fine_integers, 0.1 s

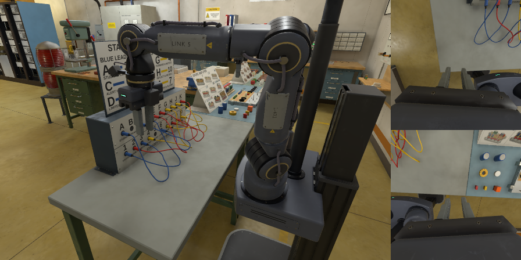R 337 -419 311, 0 0 -100, 14 -99 0, 26. L 373 379 297, 3 -1 -100, -14 -99 1, 26. Base. Camera 19 797 544, 39 -81 -43, -90 -44 1
33743,-41881,31100,31293,2229,37,2636,37341,37852,29725,31261,-2132,548,2564,0,0,0

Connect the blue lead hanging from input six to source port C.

33716,-41882,31108,31292,2227,42,2636,34865,41147,30674,31317,-2274,163,2564,-2,-3,-1
